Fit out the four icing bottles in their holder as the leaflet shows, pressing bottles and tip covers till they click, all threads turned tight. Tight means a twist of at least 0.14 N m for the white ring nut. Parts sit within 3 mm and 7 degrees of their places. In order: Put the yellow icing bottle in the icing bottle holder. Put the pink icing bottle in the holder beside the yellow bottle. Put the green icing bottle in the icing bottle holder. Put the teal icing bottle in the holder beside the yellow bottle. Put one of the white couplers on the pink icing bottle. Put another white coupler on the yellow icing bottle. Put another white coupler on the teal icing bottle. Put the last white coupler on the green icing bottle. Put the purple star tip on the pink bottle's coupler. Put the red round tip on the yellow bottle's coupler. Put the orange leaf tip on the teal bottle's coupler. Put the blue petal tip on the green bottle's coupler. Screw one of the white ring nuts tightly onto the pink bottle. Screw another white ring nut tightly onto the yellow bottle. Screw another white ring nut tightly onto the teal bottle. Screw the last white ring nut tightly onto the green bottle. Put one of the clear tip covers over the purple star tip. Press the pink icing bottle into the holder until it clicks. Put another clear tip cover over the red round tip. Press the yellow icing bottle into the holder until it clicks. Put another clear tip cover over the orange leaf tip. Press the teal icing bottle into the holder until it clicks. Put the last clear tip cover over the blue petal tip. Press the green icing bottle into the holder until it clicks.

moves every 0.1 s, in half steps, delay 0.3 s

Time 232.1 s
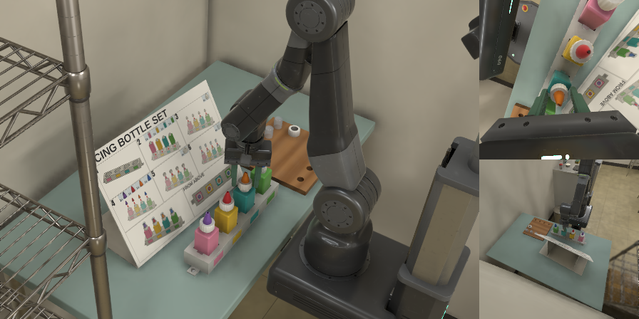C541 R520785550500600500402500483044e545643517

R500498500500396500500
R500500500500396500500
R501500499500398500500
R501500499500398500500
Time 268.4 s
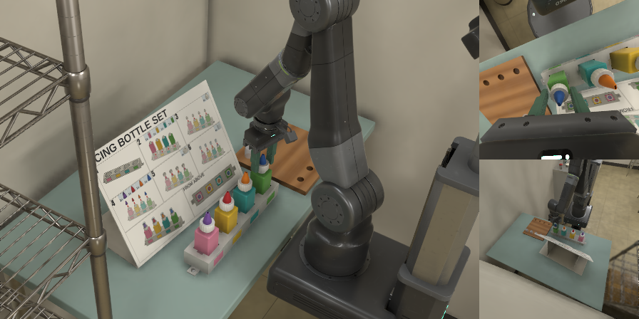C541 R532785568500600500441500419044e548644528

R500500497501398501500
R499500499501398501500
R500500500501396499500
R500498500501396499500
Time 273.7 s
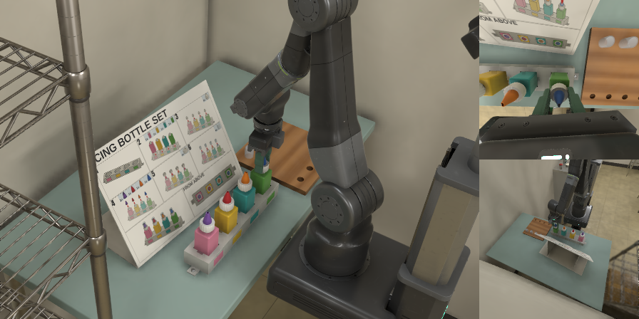C541 R531785568500600500551500586034e547644528

R500500497500496500500
R500500497500478500500
R501498499500456500500
R500498500500432500500
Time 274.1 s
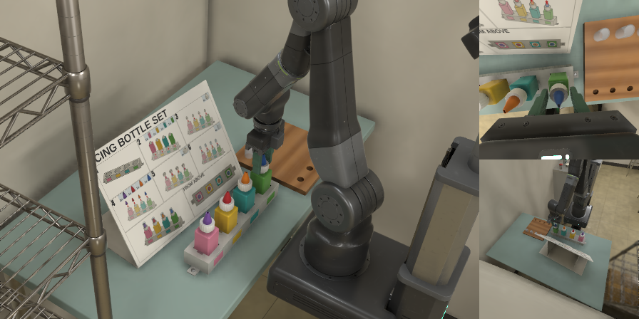C541 R531785568500600500554500584044e547645528

R500500500501412501500
R500500500500402500500
R501500499500400500500
R500500497500400500500
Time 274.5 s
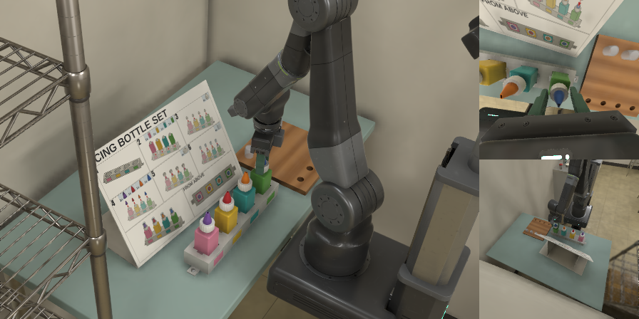C541 R531785568500600500509500600044e547645528

R501498499500400500500
R500498500500400500500
R500500500500400500500
R499500499500400500500
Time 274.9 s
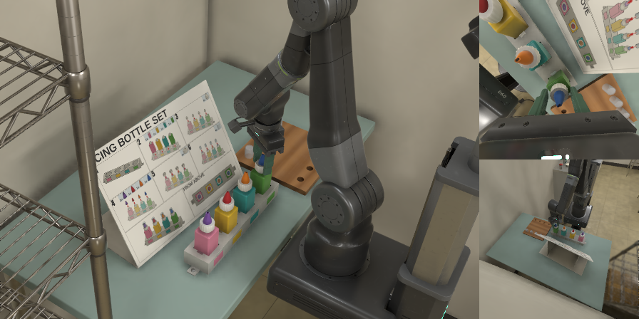C541 R532785568500600500439500579044e547644528

R501500499500400500500
R501498499500400500500
R501498499500404500500
R499500499500420500500
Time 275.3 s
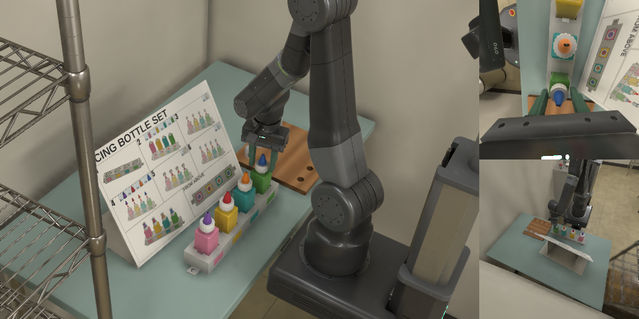C541 R531785568500600500401500517044e547645528

R500500500500442500460
R500500500500470500460
R501500499500490500460
R501500499500498500464
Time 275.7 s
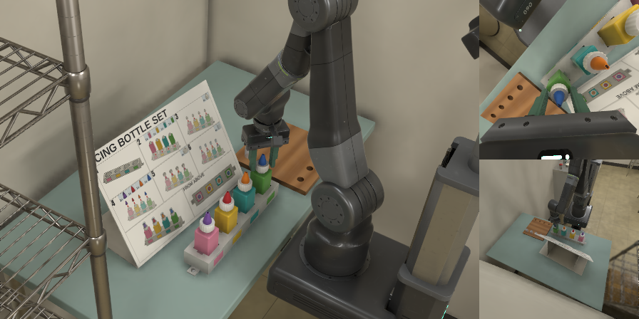C541 R531785568500600500409500459044e547645528

hold
hold
R501498499500518500500
R501496499500536500500
R501494499500556500500
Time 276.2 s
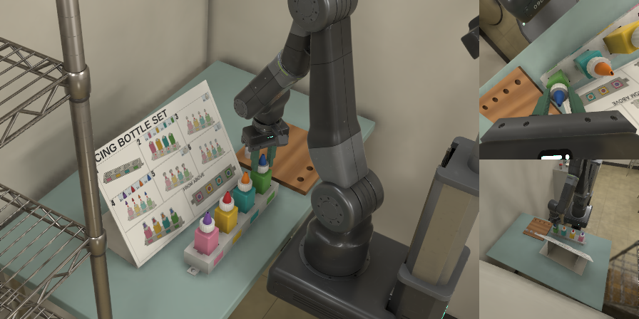C541 R531785568500600500411500454034e547644528

R501494499500572500500
R501494499500578500500
R501492499500578500500
R501492499500578500500
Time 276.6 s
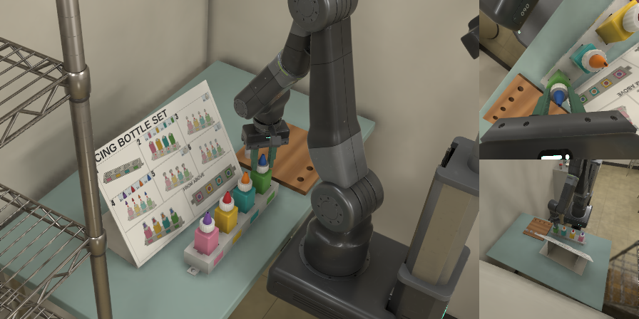C541 R531785568500600500401500485034e547644528

R501492499500580500500
R501492499500580500500
R500492497500578500500
R500492497500578500500
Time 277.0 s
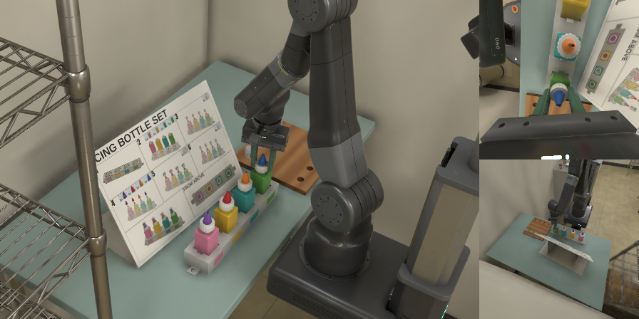C541 R531785568500600500409500542034e547645528

R501492499500580500500
R501498499500582500500
R499498499500580500500
R499498499500566500500
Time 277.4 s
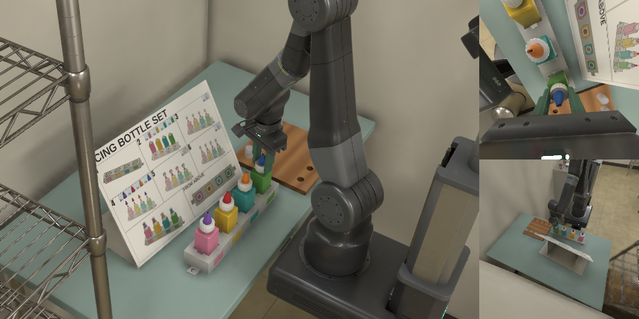C541 R532785568500600500448500585034e548644528

R501498499500546500500
R501498499500524500500
R501498499500512500500
hold
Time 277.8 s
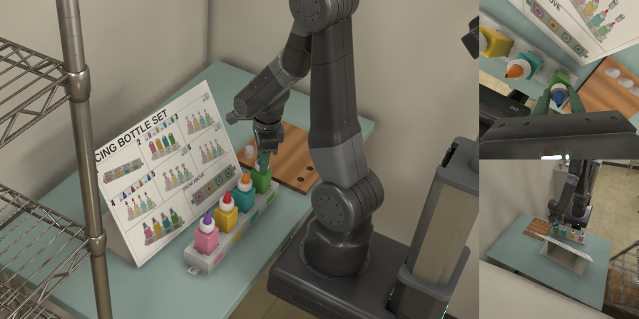C541 R531785568500600500496500600034e548644528

hold
R501498499500504500513
hold
hold
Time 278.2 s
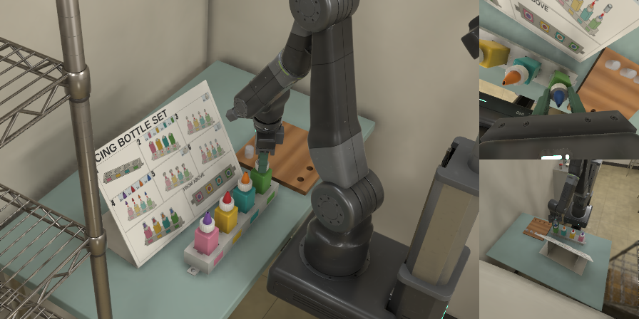C541 R531785568500600500502500600034e548644528

hold
hold
R500500500
hold
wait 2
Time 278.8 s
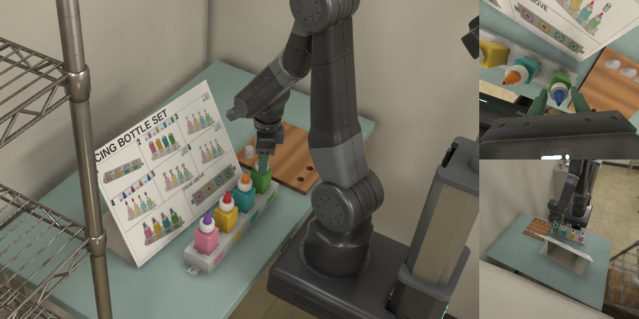C541 R532784568500600500503500600047e548644528

R501486499
R501470499
R499450499
R500438500500496500490
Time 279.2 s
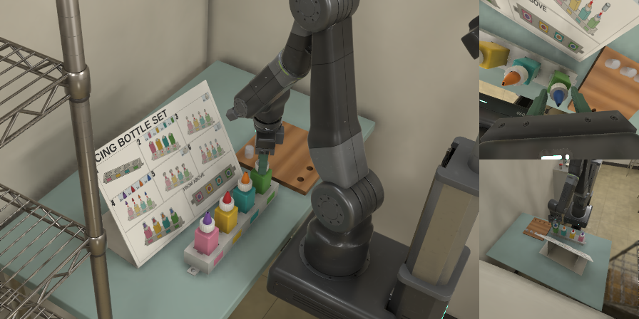C541 R532784568500600500504500600047e549644527

R499440511500482500500
R496454528500466500500
R491484551500446500500
R489512569500430500500
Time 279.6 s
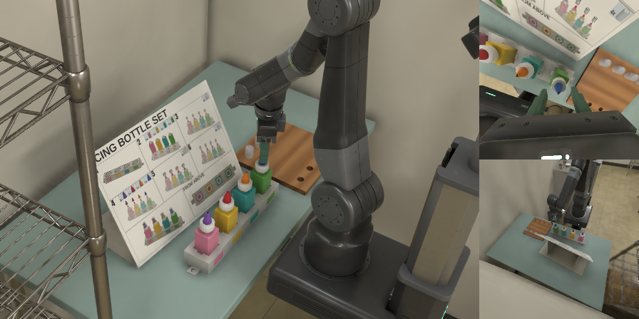C541 R531772569500600500498500600047e558640518

R487534576500422500500
R487546576500420500500
R487552573501420499500
R489556569501420499500
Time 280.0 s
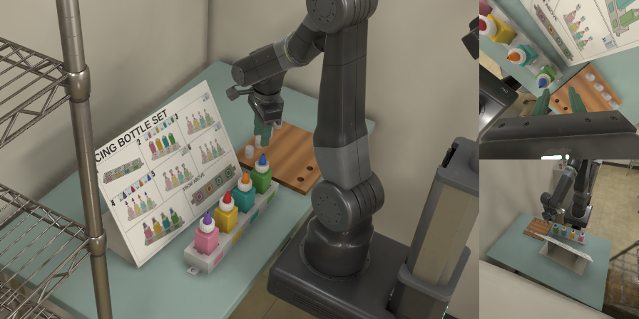C541 R529773582500600500452500588037e552643528

R489560563501420501500
R491562556501424501500
R493558546503438500500
R495550534503454500500
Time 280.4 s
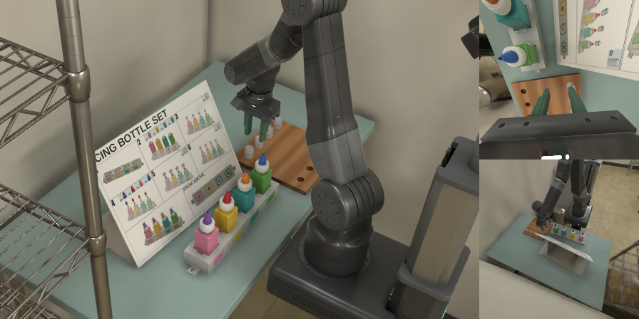C541 R526785597500600499411500545037e543652545

R496536520500476500500
R498522510500492500500
R500510503
hold
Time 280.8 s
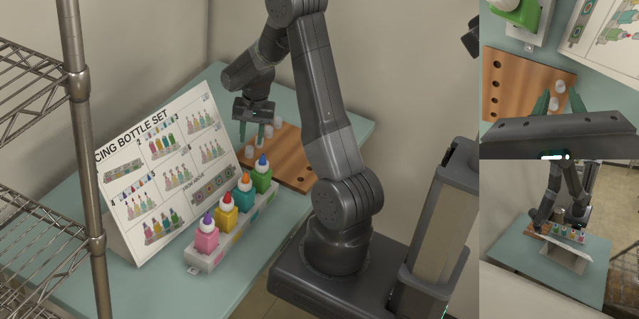C541 R525796606500600500401500512037e537660557

hold
hold
hold
hold
R502496496
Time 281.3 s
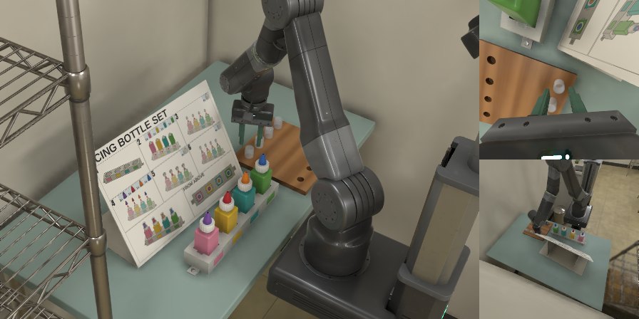C541 R525798606500600500401500511037e537661558

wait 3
R501514499
R501528499
R501530499
R500526497
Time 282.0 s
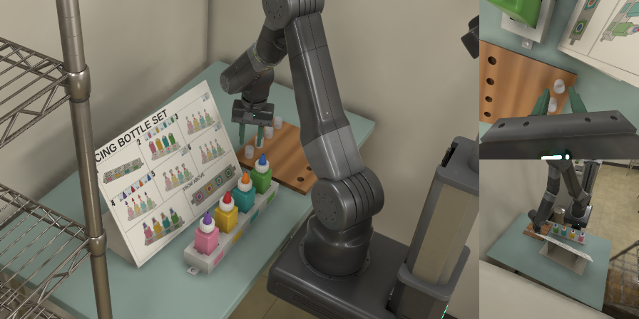C541 R525798606500600500401500511037e536661558

R500522497
R500518497
R501510499
R501502499
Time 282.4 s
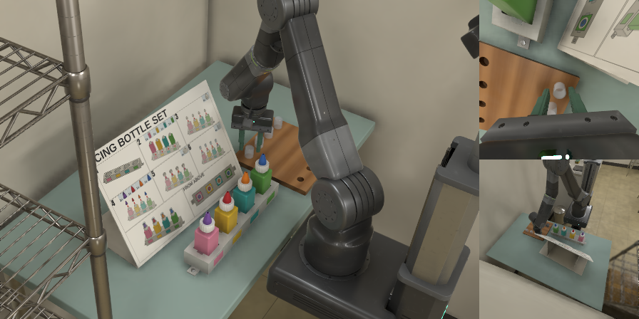C541 R525804606500600500401500511037e534665562

hold
R500498497500500500463
hold
hold
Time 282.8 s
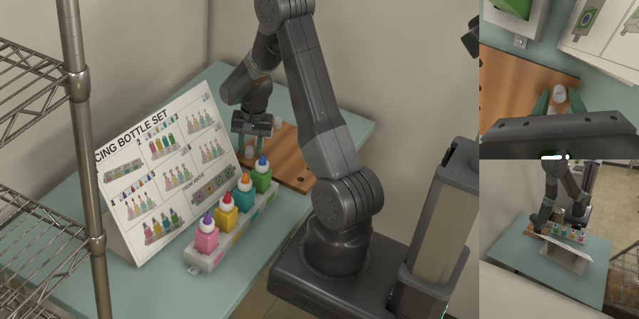C541 R525806606500600500401500511037e533666563

hold
hold
hold
hold
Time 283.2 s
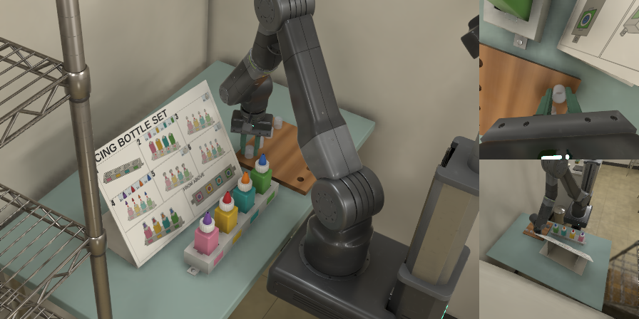C541 R525806606500600500401500511025e533666563

hold
R501484499
R500464494
R498440483501494501500
R493424468500486500500
R486420451500476500500
R481426437500468500500
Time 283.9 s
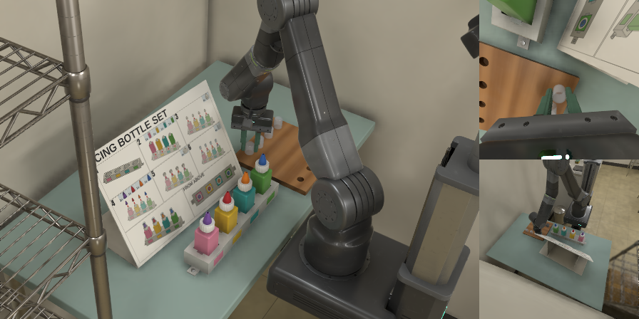C541 R525799605500600500400500510025e536661558

R479436422500466500500
R478444415499468499500
R477452411499468499500
R474458408499466501500
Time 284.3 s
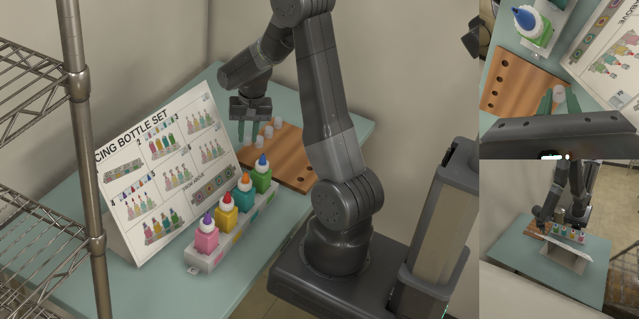C541 R521784592500600501401500489025e541650541

R473464406499466501500
R474468405500466500500
R473474404500466500500
R472478402499466501500
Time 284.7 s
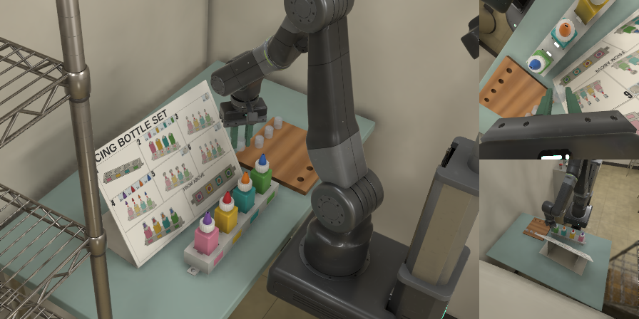C541 R516774573500600501407500464025e547644524

R470480403497466500500
R472484402497466500500
R472488402499468501500
R472492402499468501500
